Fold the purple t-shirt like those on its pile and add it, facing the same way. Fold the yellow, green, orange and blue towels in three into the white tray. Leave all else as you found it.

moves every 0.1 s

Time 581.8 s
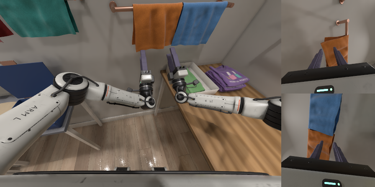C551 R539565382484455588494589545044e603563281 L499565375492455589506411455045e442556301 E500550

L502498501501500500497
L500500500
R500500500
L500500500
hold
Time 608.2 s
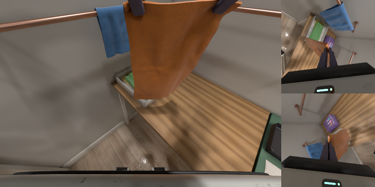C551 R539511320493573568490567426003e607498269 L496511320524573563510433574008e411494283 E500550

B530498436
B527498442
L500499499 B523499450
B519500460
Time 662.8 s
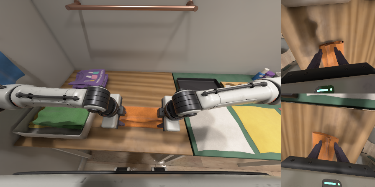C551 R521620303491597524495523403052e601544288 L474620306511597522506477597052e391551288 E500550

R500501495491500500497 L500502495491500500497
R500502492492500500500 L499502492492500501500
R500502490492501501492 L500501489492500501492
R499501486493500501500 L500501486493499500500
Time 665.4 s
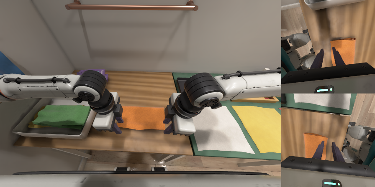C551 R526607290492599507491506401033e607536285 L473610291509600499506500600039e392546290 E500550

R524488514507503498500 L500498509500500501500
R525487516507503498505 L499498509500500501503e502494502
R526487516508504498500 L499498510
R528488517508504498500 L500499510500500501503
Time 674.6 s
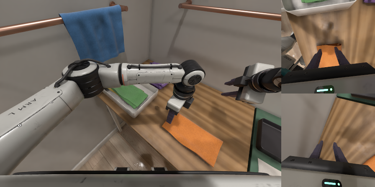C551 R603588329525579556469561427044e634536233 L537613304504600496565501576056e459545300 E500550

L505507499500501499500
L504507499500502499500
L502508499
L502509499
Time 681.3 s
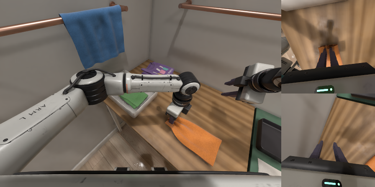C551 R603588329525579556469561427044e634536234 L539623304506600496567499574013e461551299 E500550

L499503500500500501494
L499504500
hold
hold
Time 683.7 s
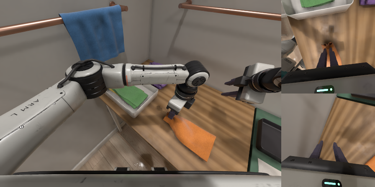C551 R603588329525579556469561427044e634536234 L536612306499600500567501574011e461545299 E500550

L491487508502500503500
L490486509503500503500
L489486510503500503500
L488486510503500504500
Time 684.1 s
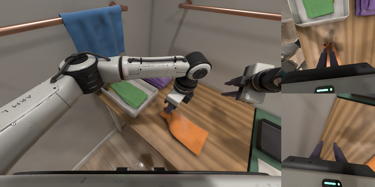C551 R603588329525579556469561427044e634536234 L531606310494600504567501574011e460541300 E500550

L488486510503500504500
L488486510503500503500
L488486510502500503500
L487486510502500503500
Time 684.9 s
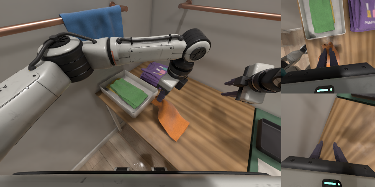C551 R603588329525579556469561427044e634536233 L520593320486598511567501574011e455531301 E500550

L486487511502500503500e494492501
L486487512502500503500e492490500
L486488512503500503500
L485489512503500503500e493488500
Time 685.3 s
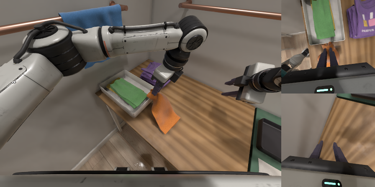C551 R603588329525579556469561427044e634536233 L513587325482597515567501574011e452527302 E500550

L484489512502500503500e491482499
L484489512502500503500e492485499
L485489512502500503500e492490499
L485490513502500503500
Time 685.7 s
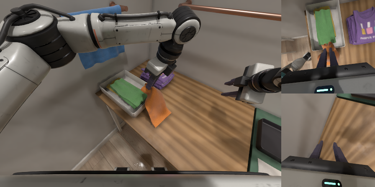C551 R603588329525579556469561427044e634536233 L506583330478596519567501574011e448521301 E500550

L484492513502500503500
L484492512503500503500
L485494512503500503500
L485496512502500503500
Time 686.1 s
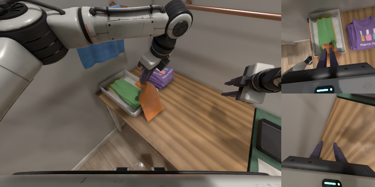C551 R603588329525579556469561427044e634536234 L500580336474594522567501574011e445519302 E500550

L485497512502500503500
L485497512502500502500
L486498511502500502500
L486498511502500503500
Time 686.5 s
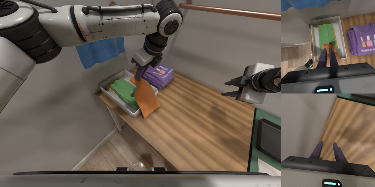C551 R603588329525579556469561427044e634536233 L493579341471592525567501574011e441518302 E500550

L487499510502500503500
L487499510502500502500
L487499510502500502500
L487499510502500502500
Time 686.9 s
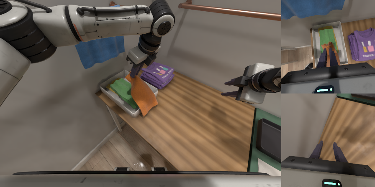C551 R603588329525579556469561427044e634536233 L487578346468590528567501574011e438518302 E500550

L488499510502500502500
L490499509502500502500
L494500505
L498500501
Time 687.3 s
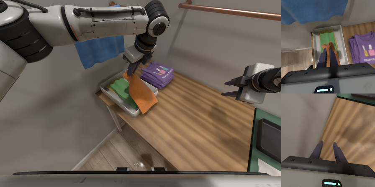C551 R603588329525579556469561427044e634536233 L483578349466589530567501574011e436518302 E500550

hold
L500500500
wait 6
L497500502
L494501505501500501500
L492501507
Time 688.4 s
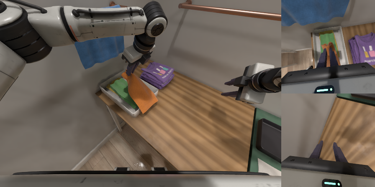C551 R603588329525579556469561427044e634536234 L482578350466589530567501574011e436518302 E500550

L491501507501500502500e496498499
L490501507e496497499
L490501507501500501500
L490501508501500501500
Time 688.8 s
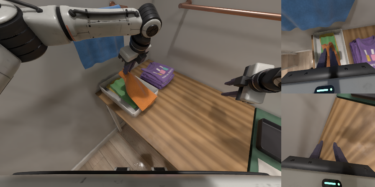C551 R603588329525579556469561427044e634536233 L477579354464588532567501574011e434517302 E500550

L491501508502500502500
L491501507
L492501506501500501500
L492501507501500501500
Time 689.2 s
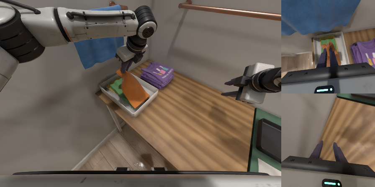C551 R603588329525579556469561427044e634536233 L474579356462586533567501574011e432518302 E500550

L493501506
L496501503500500501500
hold
hold
hold
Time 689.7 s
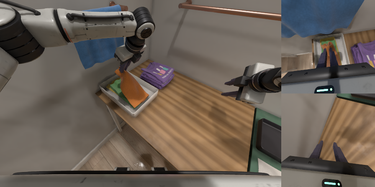C551 R603588329525579556469561427044e634536233 L472580358461586534567501575011e431518302 E500550

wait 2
L498503502
L496506503501500501500
L494509504501500502500
L495509505
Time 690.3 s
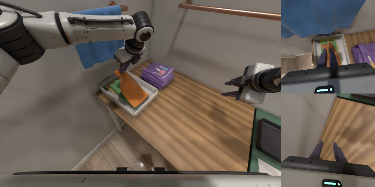C551 R603588329525579556469561427044e634536233 L471582359460585534567501574011e431519302 E500550

L495510505501500501500
L494510505501500502500
L493511505
L494511505501499501500
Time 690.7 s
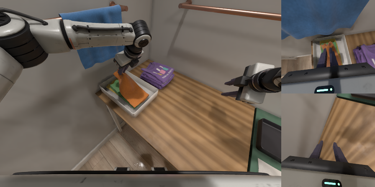C551 R603588329525579556469561427044e634536233 L469586361458584535567502574011e430522303 E500550

L494512505501499502500
L494512506501500502500
L494512506501500502500
L494513505502500502500
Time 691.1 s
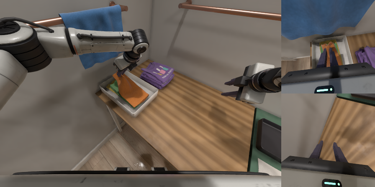C551 R603588329525579556469561427044e634536234 L465592364456582536566502575011e431525303 E500550

L495514505502500502500
L494514504501500502500
L494513504501500502500e500504500
L494513505502500502500e500504500
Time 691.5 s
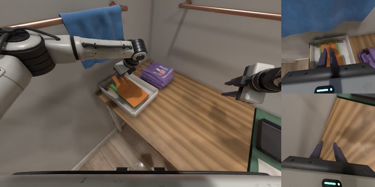C551 R603588329525579556469561427044e634536233 L463598366454580538566503575011e431528303 E500550

L496513505e500506500
L496514504501500501500e502508501
L496513504501500502500e501508500
L495513503501500502500e501506500
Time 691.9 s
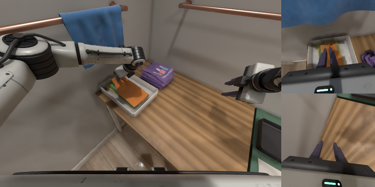C551 R603588329525579556469561427044e634536233 L461605368452578540566502575011e431531304 E500550

L496512503502500501500
L497512503
L497512502500500501500
L498512502
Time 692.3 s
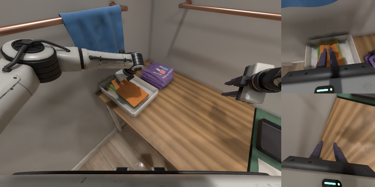C551 R603588329525579556469561427044e634536234 L459610369451577541566502575011e432534304 E500550

L499511501
L499510500501500500500
L499506500
hold
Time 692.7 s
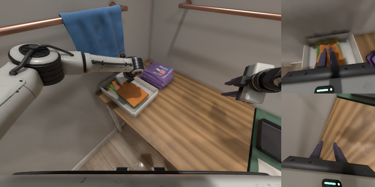C551 R603588329525579556469561427044e634536234 L459614370451576542566502575011e432536304 E500550

hold
L499501500499500500510
L499501500499500500509
hold
hold
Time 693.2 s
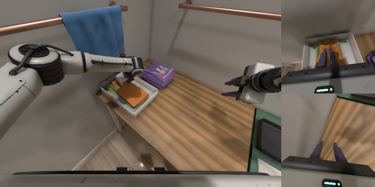C551 R603588329525579556469561427044e634536234 L459614370451577541566502575011e432536304 E500550

hold
hold
L500501500500500500509
hold
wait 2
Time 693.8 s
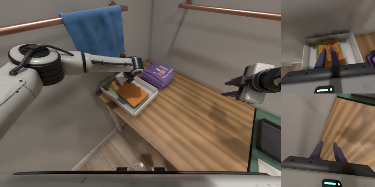C551 R603588329525579556469561427044e634536234 L459614370451577541566502575028e432537304 E500550

hold
hold
L500501501500500500510
hold
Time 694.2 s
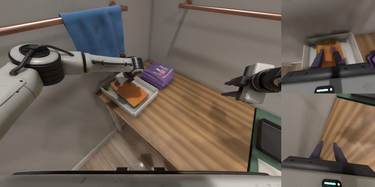C551 R603588329525579556469561427044e634536234 L459614370451577541566502575038e432537304 E500550

L499501500500500500509
hold
L500500500500500500509
hold
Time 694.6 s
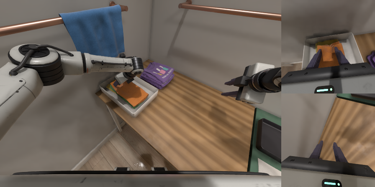C551 R603588329525579556469561427044e634536234 L459614370451577541566502575056e432537304 E500550

L500501501500500500510
L500501501
L500500500
L502495498
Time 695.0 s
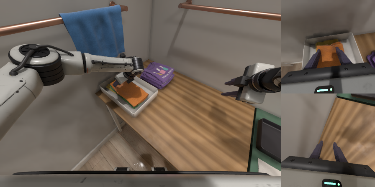C551 R603588329525579556469561427044e634536234 L459613370451577541566502575065e432537304 E500550

L505490496
L507487494
L507486493500500500497
L507485492
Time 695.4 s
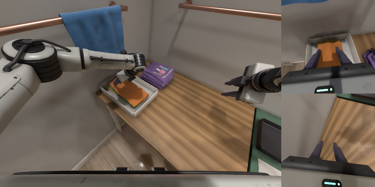C551 R603588329525579556469561427044e634536234 L462608367451577542566502575066e432534304 E500550

L508485491
L509486490500500501500
L510486489
L510486488501500501500
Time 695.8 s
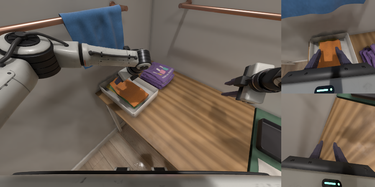C551 R603588329525579556469561427044e634536233 L466601362450576542566502575063e433530304 E500550

L509488487
L509489487500500501500
L508490488500499501497e507491499
L508492488501499501500
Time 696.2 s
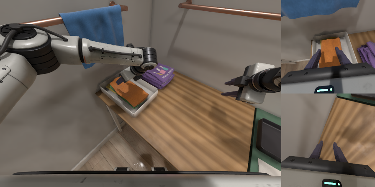C551 R603588329525579556469561427044e634536234 L470596356449575543566502575063e435526303 E500550

L506493489
L504496494
hold
hold
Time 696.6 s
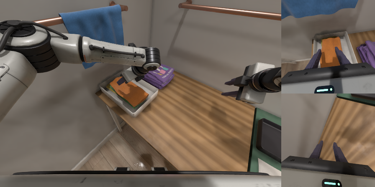C551 R603588329525579556469561427044e634536233 L471595354449574543566502575060e436525303 E500550

hold
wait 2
B497500504
B490500516
B480499533
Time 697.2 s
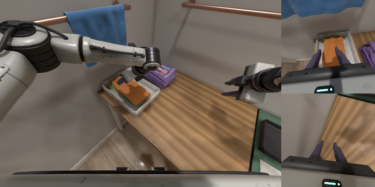C551 R602588329525579556469561427044e634536232 L471595354449574543566502575060e438525305 E500550

R499499500 L498499498 B470499548
R499499500 B463498558
B460498563
R499500500 L500500500 B460498563
